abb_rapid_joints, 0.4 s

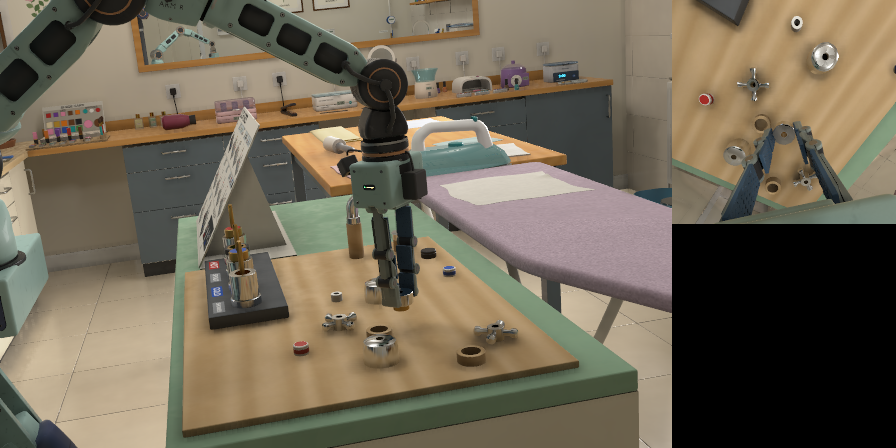R joints 26 49 22 77 -20 57 -135, 616 -136 73, 2 -1 -100, 72 70 1, 35. Torso joints 378. Base. Camera 365 -1171 436, 16 96 -24, 98 -19 -10
MoveAbsJ [26.2,49.1,21.7,76.9,-19.6,56.7,-135.0], vmax, fine, tool0;
g_MoveTo 34.7;
Set_torso [377.5];
Set_base [0.0,0.0,0.0];

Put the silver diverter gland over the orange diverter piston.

MoveAbsJ [27.1,34.4,24.2,94.9,-16.7,53.8,-137.5], vmax, fine, tool0;
g_MoveTo 25.6;
Set_base [-0.1,0.2,0.0];
